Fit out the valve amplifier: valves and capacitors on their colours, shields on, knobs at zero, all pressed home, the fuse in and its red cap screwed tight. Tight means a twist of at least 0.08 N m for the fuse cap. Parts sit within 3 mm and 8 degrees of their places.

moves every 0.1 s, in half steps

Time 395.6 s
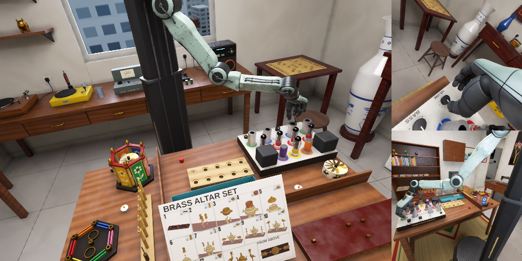C534 R625674514500600500582500557040t519527648i530585650m508586650r487548580e523604516

R484486474500506500500
R468478452500510500500
R451476433500514500500
R442480424501518502500
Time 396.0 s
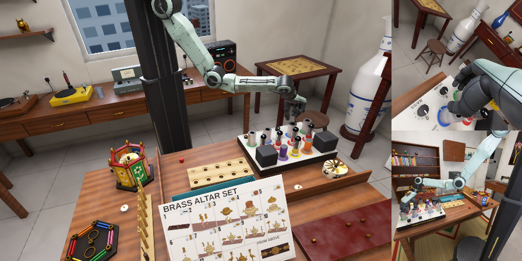C534 R618669504501600499586500551040t519527648i530586650m508586650r487548580e515608515

R435484421501520502500
R431486421500520500500
R426488424500518500500
R423490428501518502500
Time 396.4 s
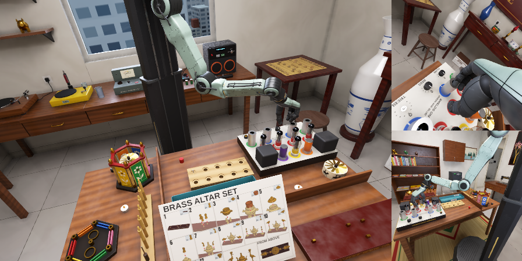C534 R602664488501600500593499538040t519527648i530586650m508586650r487548580e502614513

R421490429499518503500
R418492430499518503500
R415496434501518502500
R415498438501518502500
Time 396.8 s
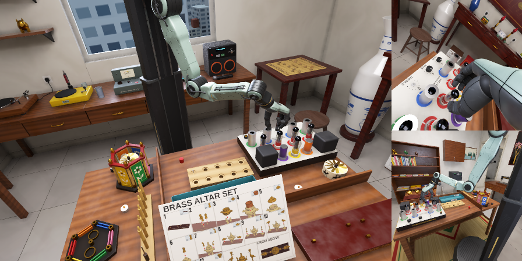C534 R583662473501600500597499524040t519527648i530586650m508586650r487548580e491617514

R412498440499518503500
R411498443499518503500
R410498446499518503500
R407498448501516502500
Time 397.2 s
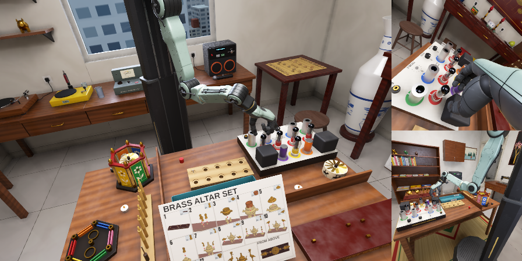C534 R563660460501600500599499510040t519527648i530586650m508586650r487548580e481620516

R404498451501516502500
R403498454499518503500
R402498457499518503500
R402498459499516503500
